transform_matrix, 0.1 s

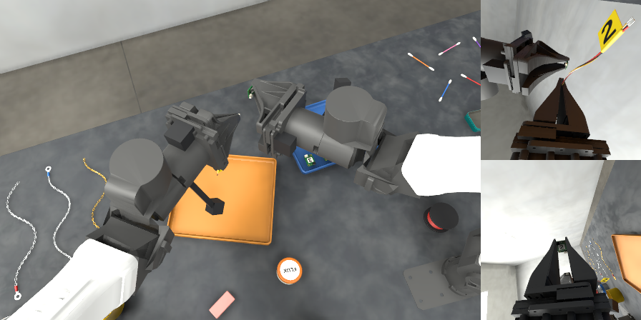R 422 -17 186, 73 67 -15, -17 -5 -99, 17. L 361 41 195, 69 -72 -1, 71 68 -18, 2. Camera 68 95 656, 44 -9 -90, -24 -97 -2
right matrix: 0.667 -0.165 0.726 0.422 -0.741 -0.048 0.670 -0.017 -0.076 -0.985 -0.155 0.186; gripper: 0.017
left matrix: -0.140 0.709 0.691 0.361 -0.117 0.681 -0.723 0.041 -0.983 -0.182 -0.013 0.195; gripper: 0.002

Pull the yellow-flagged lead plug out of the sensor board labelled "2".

right matrix: 0.665 -0.165 0.728 0.422 -0.743 -0.048 0.668 -0.017 -0.076 -0.985 -0.155 0.186; gripper: 0.012
left matrix: -0.140 0.709 0.691 0.361 -0.117 0.681 -0.723 0.041 -0.983 -0.182 -0.012 0.195; gripper: 0.000
